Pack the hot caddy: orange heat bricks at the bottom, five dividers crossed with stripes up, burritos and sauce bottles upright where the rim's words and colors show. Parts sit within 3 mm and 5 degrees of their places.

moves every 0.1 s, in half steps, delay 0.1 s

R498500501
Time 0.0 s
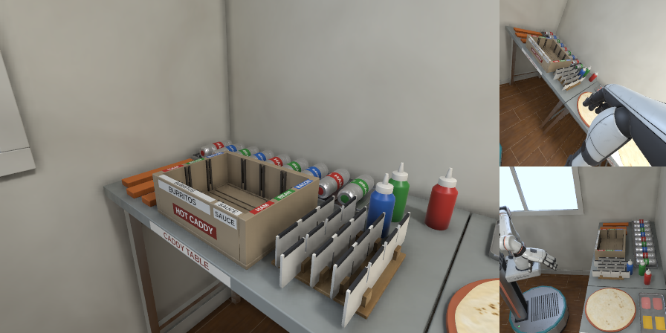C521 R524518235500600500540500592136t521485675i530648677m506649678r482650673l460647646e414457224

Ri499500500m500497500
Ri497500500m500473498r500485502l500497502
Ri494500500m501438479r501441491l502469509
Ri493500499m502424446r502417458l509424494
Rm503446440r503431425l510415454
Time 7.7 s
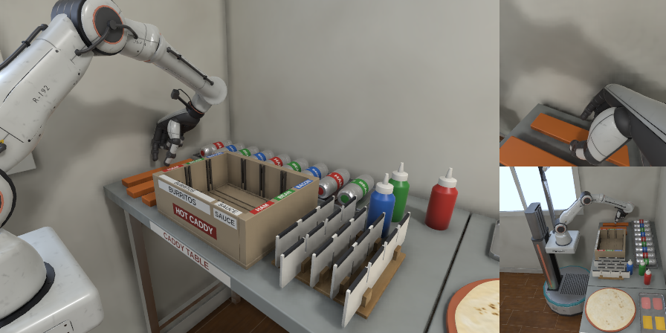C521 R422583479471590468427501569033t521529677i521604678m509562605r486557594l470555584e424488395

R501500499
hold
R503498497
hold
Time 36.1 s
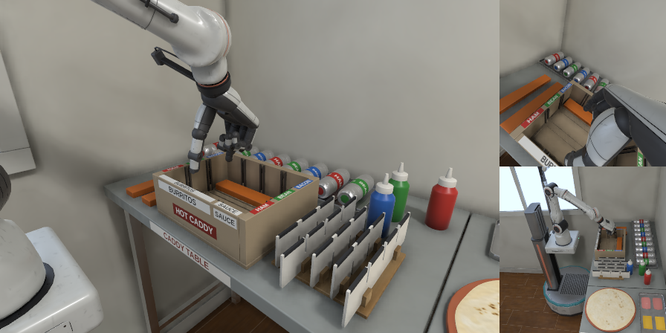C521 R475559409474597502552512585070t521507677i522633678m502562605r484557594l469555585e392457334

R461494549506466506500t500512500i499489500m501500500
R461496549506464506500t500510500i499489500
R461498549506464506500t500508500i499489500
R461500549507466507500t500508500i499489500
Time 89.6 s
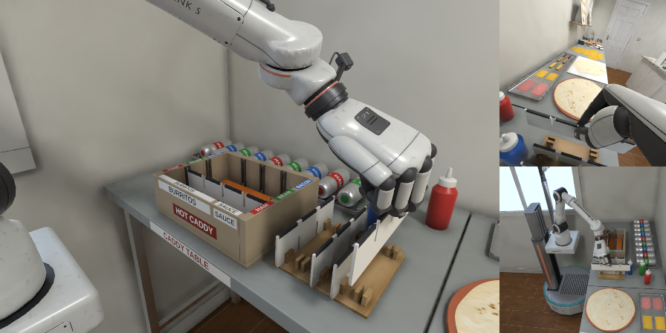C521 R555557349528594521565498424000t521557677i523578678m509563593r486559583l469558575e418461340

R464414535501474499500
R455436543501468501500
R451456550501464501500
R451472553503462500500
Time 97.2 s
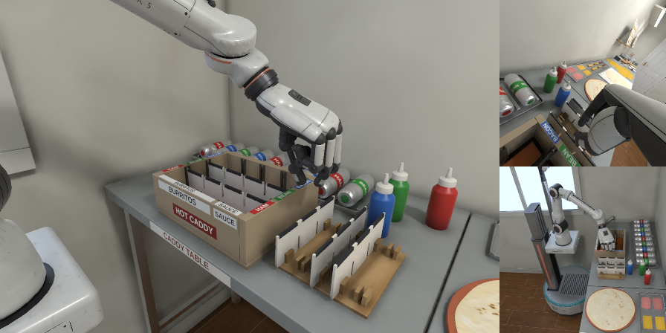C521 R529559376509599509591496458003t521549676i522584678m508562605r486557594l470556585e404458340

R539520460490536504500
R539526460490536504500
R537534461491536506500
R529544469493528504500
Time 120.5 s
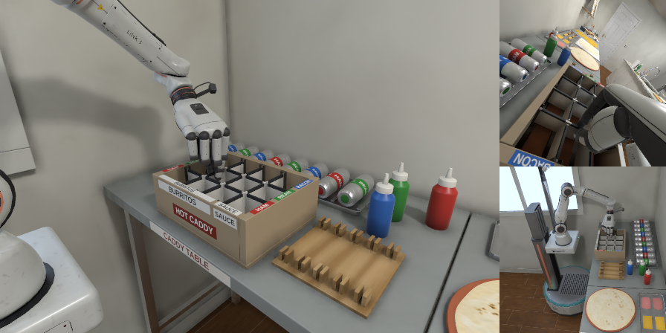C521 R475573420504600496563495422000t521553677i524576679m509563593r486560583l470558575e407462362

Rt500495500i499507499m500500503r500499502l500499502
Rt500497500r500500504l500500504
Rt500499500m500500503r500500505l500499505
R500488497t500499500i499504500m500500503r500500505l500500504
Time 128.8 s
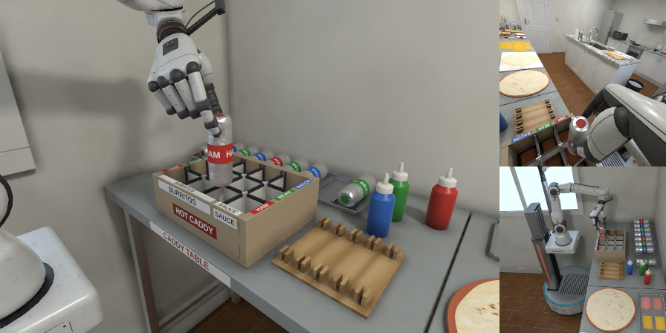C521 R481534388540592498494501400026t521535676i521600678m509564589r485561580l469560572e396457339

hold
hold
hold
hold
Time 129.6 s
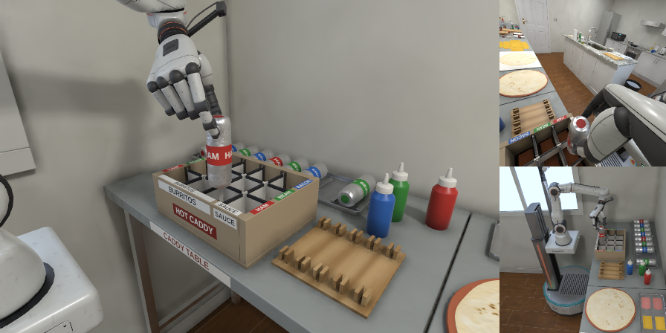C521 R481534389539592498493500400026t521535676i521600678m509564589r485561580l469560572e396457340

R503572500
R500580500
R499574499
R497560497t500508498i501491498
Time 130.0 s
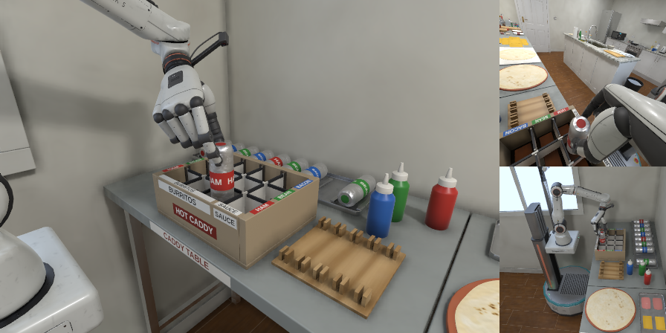C521 R481551389539592497493500400026t521535676i521600678m509564589r485561580l469560572e399458344

R497532497t500503500i500497500
R499510499t500499500i500501500
Rt500499500i500501500
Rt500498500i500502500
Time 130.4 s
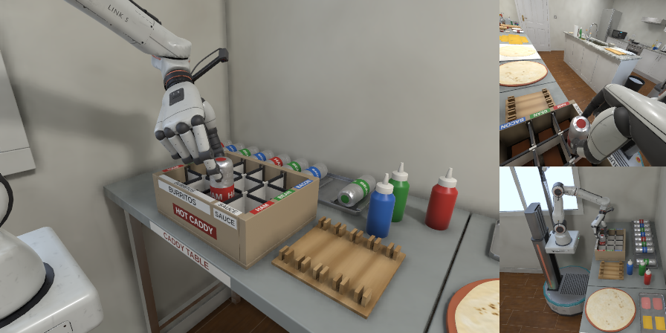C521 R481557389539592497493500400028t521533676i521602678m509564589r485561580l469560572e401458346

Rt500498500i500502500
Rt500494500i500505500m500499502r500499502l500499502
Rm500499508r500500505
Ri501502500m500497511r500499506l501497507
R500488497t501498500m500498510r501495506l501499504
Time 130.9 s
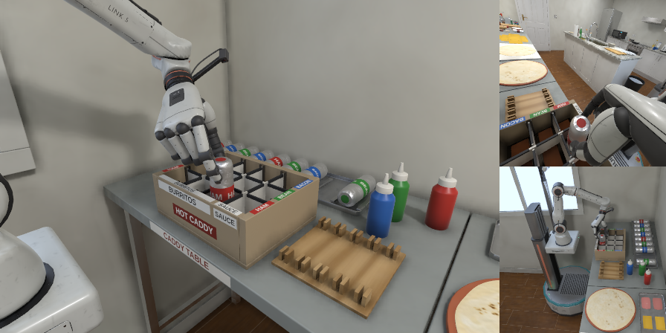C521 R481557389539592497493500400036t521528676i521607678m509563595r485560583l468558574e401458346

R500464497i500499500m499500507r501496506l501498507
R503440506t501502500i500496500m499501505r500498508l501499507
R510426521500494500500t500504500r500501505l501499505
R522434543500488503500t500501500i500499500m500500502r500501503
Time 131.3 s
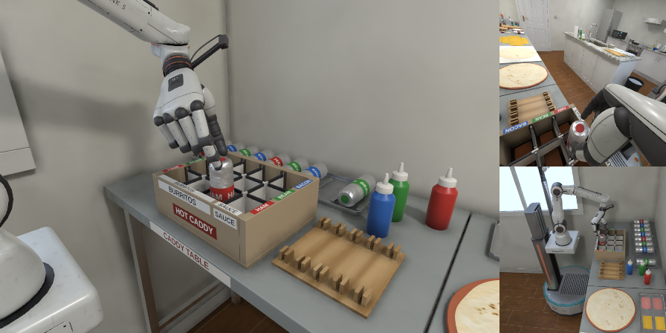C521 R482548390539592498494500400035t522528676i521605678m508562604r486556592l469556583e399458344

R536462568500482503500t500502500i500497500
R542494587500476503500t500506499i500492499m500500497r500501498l501500498
R544514594500474503500t500500501i500499500m500501500r499500500l500500501
R545522593501474501500t500498501m500500501r500500501
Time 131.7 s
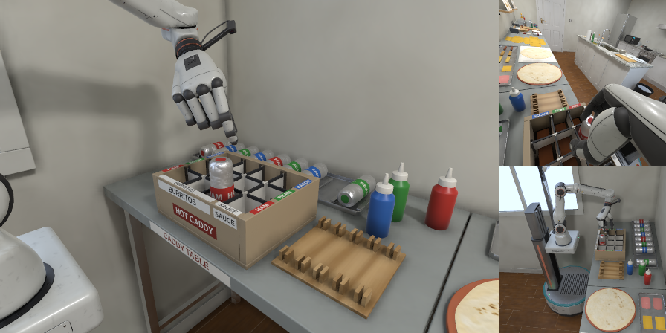C521 R489542406536593503508500400027t522532676i522600678m509561603r486557592l470556583e403459350

R545526593501474501500
R542528590501474501500t500499500m500500501
R542532587501474501500
R542534587501474501500
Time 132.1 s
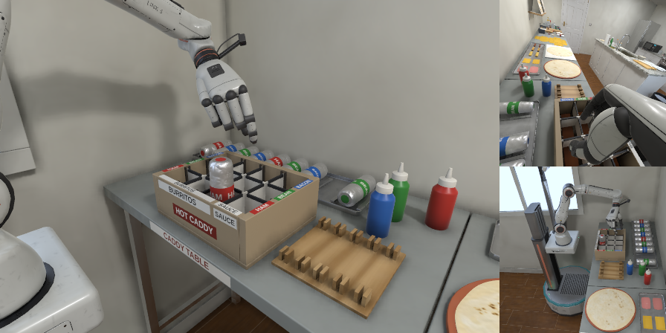C521 R498548426533594508526500403032t521529677i522604678m509562605r486557594l469556585e411464364

R541536588501474501500
R541536588503474500500
R541538586503476500500
R541538586501476501500
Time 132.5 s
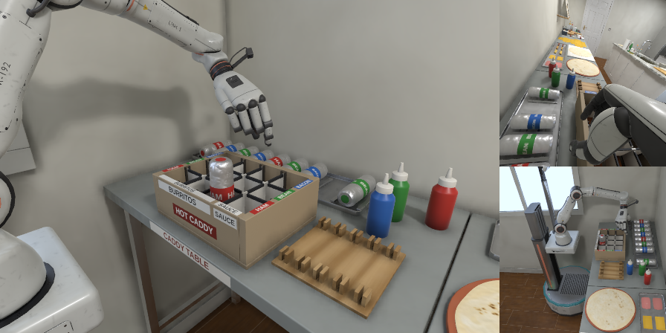C521 R507556445529595513542500409032t521529677i522604678m509562605r486557594l469556585e418471377

R542540587501474501500
R542542587501474501500
R541542586501476501500
R541544586501476501500
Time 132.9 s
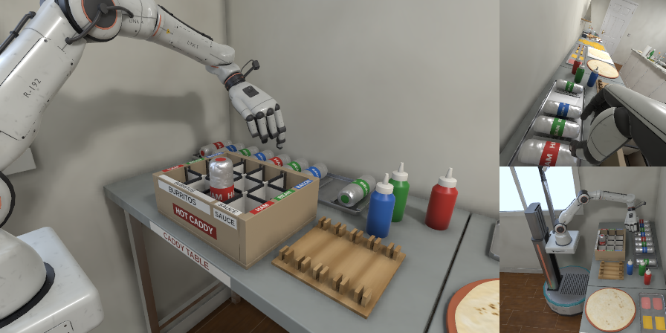C521 R516565464524596516557500418032t521529677i522604678m509562605r486557594l469556585e425482389

R542544584501474501500
R540542578503476500500
R533534566503482500500
R523524547501486499500
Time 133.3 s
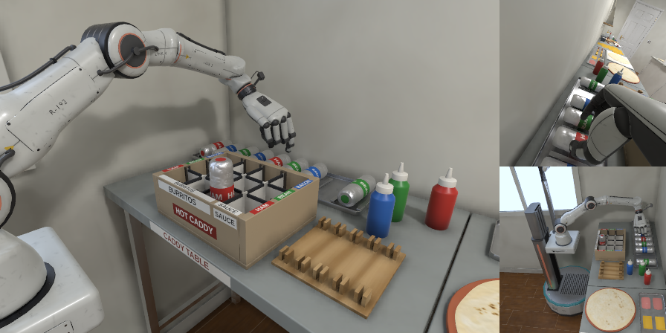C521 R524574481519596519570500429032t521529677i522604678m509562605r486557594l469556585e432499400

R511512523
hold
hold
hold
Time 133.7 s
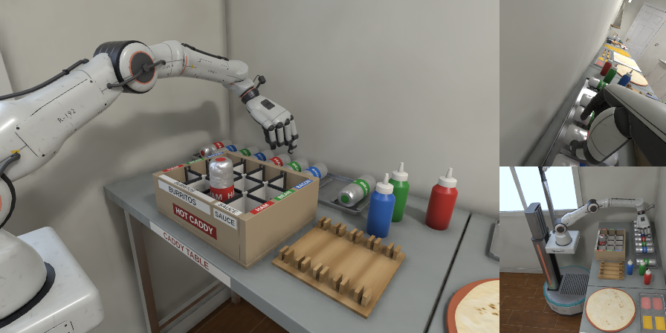C521 R527576486519596520573500432032t521529677i522604678m509562605r486557594l469556585e434506404

R501524499503498500500
R503548497
R501558496
R500552497t500504500i500497500
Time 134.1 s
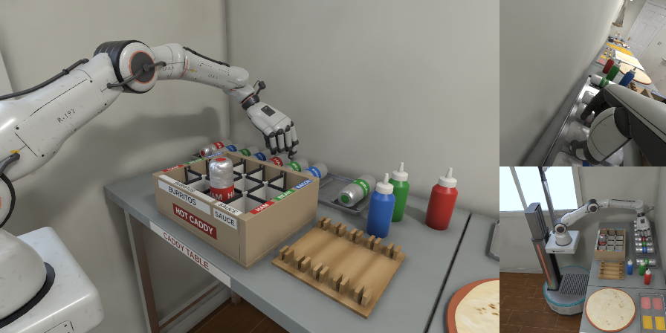C521 R527583486518596521574501433032t521529677i522604678m509562605r486557594l469556585e434506404

R499530499t500506500i500495500
R500510497t500506500i500495500
R500502497t500503499i500497499l501500499
Rt500507498i500492498m500500497r500500497l501500497
Rt501513497i501487497m500500495r500500496l501500496
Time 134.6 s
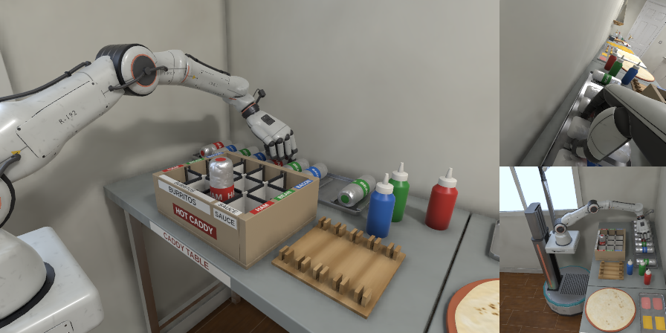C521 R527589486519596521574501433028t522532677i522602678m509562605r486557594l470556585e434508404

Rt501514497i501487497r500500496
R499494496m500500495r500500496l501501496
R496472493m500500496r499500496
R493446490m500500496r499500496l501501497
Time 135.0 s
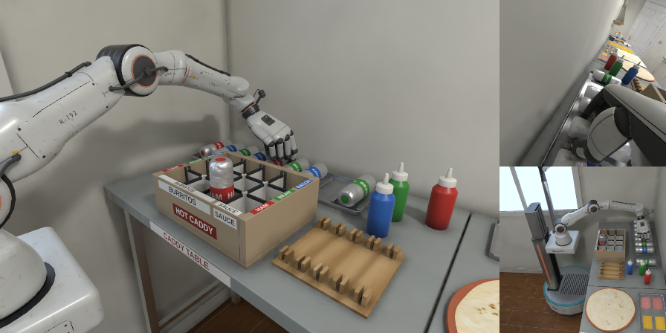C521 R527589486518596521574501433026t522533676i522600677m509562600r486557589l470556580e434508404

R486424483m500500496r500501496l500501497
R479418473m500500496r500501496l500501497
R475418468m500500496r500501496l500501497
R472420468m500501496r500501496l500501497
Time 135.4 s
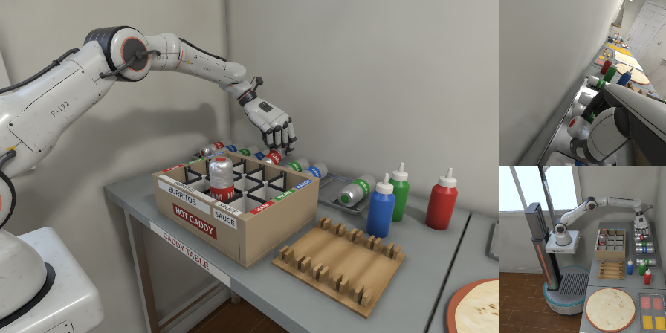C521 R524576483519596522574501433026t522534676i521600677m509562594r486558584l470558576e431498400

R474420470
R475416468t500512498m500502498r499502498l500501498
R472410460500506500500
R467410451500512500500
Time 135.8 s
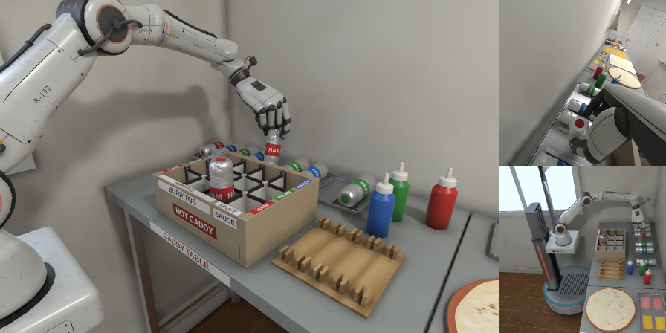C521 R518559477519596522574501433026t522534676i521600677m509563590r486559580l469559573e426486392

R460418436501518499500m500500499r500502499
R455434424501524499500
R452448416501530496500
R449456413501532496500
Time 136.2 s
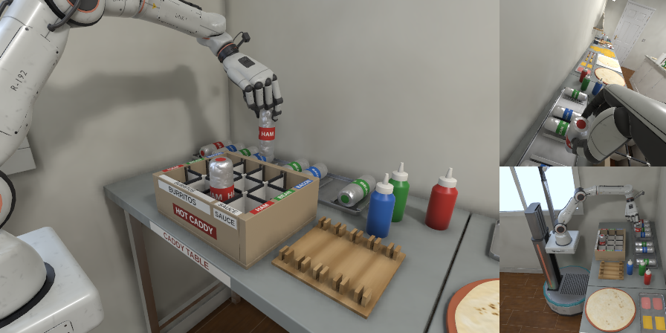C521 R510542464523595521565501424026t521534676i521600677m509564589r486561579l469559572e419475382

R448464409500532497500
R446470407500534497500
R444478407500532497500
R441484407500530497500
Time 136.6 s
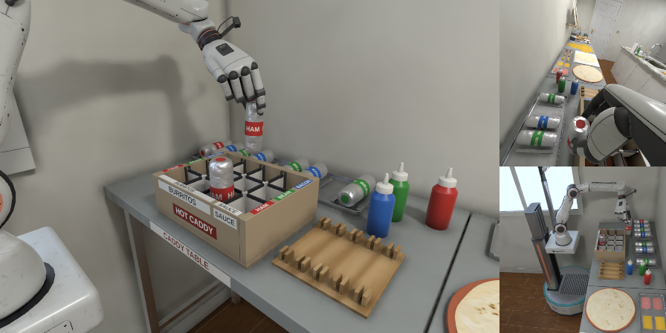C521 R500534445531593517546501411026t521534676i521600677m509564589r486561579l469559572e412466370

R441488407499528499500
R439492408499524499500
R436496408499522499500
R434500411499520499500
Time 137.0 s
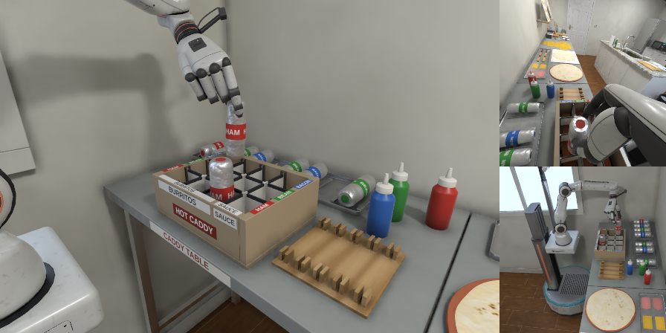C521 R487532426536592512528502404026t521534676i521600677m509564589r486561579l469559572e404460356

R435502413497518500500
R438504416497516500500
R449508433497514500500
R463512453499510501500
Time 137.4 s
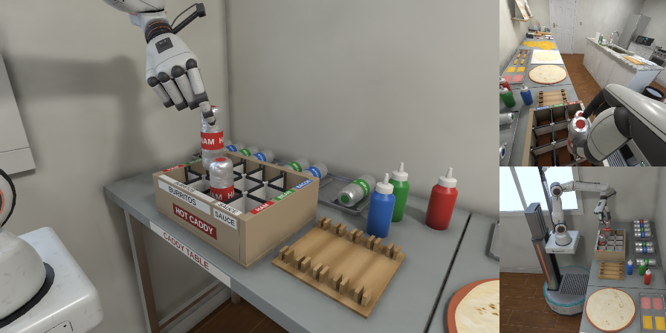C521 R473532407540592508516502401026t521534676i521600677m509564589r486561579l469559572e396457341

R482508476
hold
hold
R501500499497502500500
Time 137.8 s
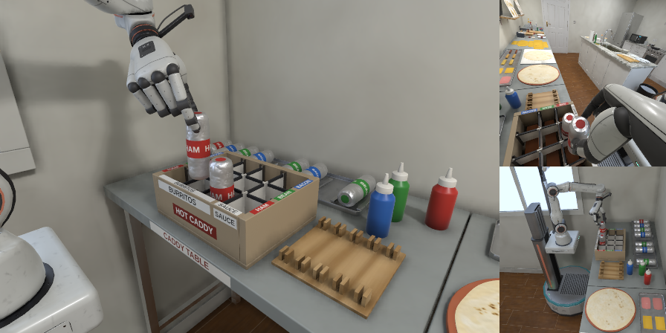C521 R468534401540592506512502401026t521534676i521600677m509564589r486561579l469559572e394457336

hold
hold
R499518501
R497542503
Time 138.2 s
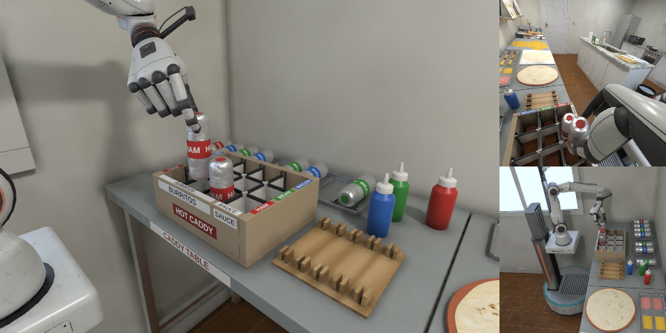C521 R468534401540592505511500401026t521534676i521600677m509564589r486561579l469559572e394457337

R499568501
R500578500
R499574499501500501500
R499560499t501509499i501491499
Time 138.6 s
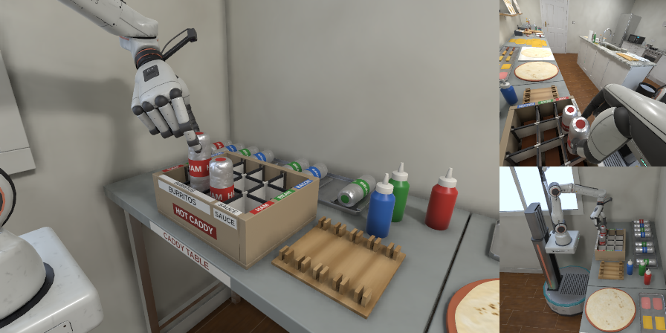C521 R468548401540592504511500401026t521534676i521600677m509564589r486561579l469559572e396457341

R500532497t500503500i500497500
R500510497t500499500i500501500
Rt500499500i500501500
Rt500498500i500502500
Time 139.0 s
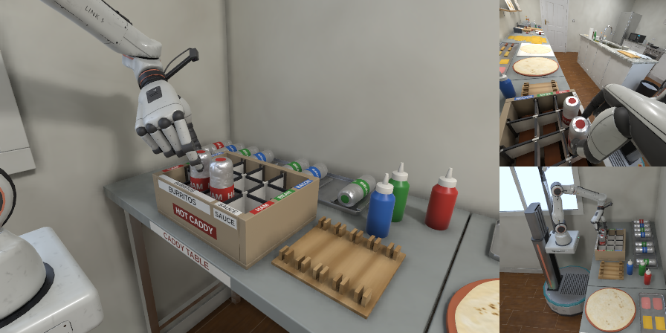C521 R468556401540592505511500401028t520533677i521601678m509564589r486561579l469559572e397457344

Rt500498500i500502500
Rt500496500i500504500
hold
Rt500496500i500501500m500499506r500498505l501498504
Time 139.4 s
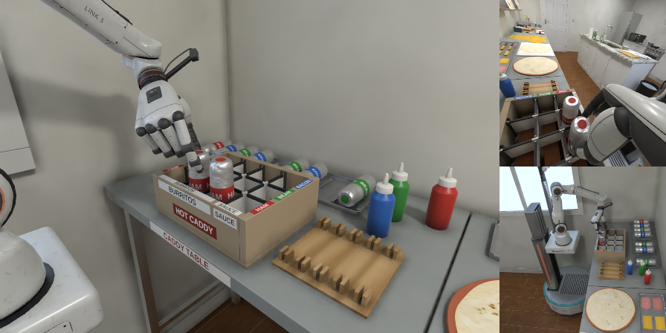C521 R468556401539592505511501401032t520530677i521604678m509564589r486561579l469559572e397458344

R499492499t501498500i500501500m500499508l500498504
R500468497m500499508r500498510l501497508
R508444500500498500500t501502500i500498500m500499512r500498511l501498509
R537438509500492500500t501505500i501496500m500499508r500499508
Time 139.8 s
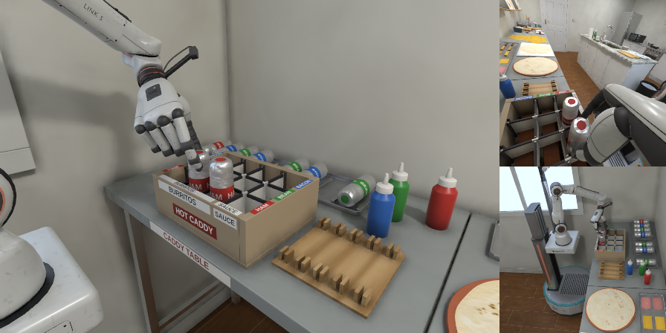C521 R468554401539592505511501401036t521527677i521606678m509563596r486559585l469557577e396457343

R569448520500488503500t500502500i500498500m500500506r500499504
R594472526500484503500t500504500i500497500m500500501
R606496529499482501500t500499500i499500500m500500501
R604512530499482501500
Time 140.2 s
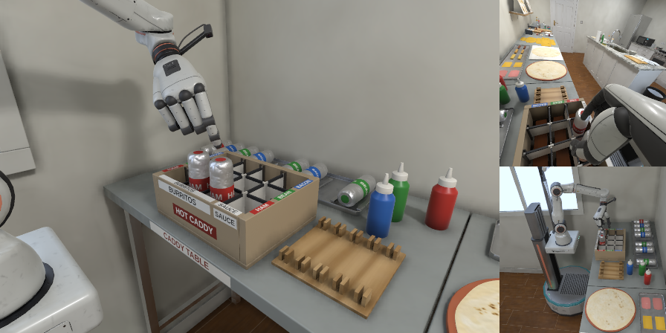C521 R481543405537593508519501402031t521530677i521603678m509561605r486557594l470556584e398458344

R604518530500480500500i500501500
R604524530500480500500
R603526529500480500500
R601528530500480500500
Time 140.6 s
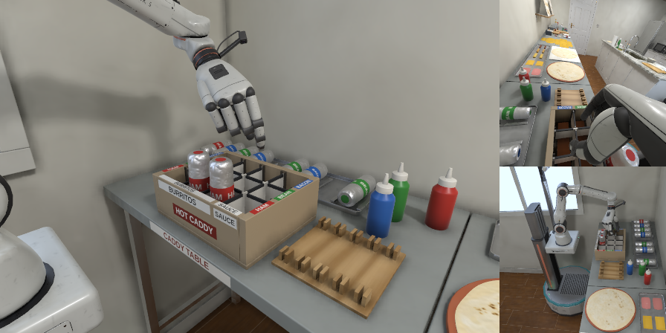C521 R503547412533594512533500405032t521529677i521604678m509561605r486557594l470556584e408460355

R600530529501480499500
R600532529501482499500
R599532530500482500500
R600534531500480500500
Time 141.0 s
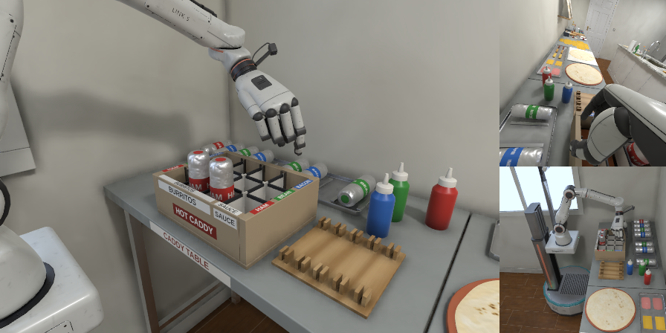C521 R525554419529595515545501411032t521529677i521604678m509561605r486557594l470556584e419466364

R600536529500480500500
R597538528500482500500
R597538528501482499500
R599538530501482499500
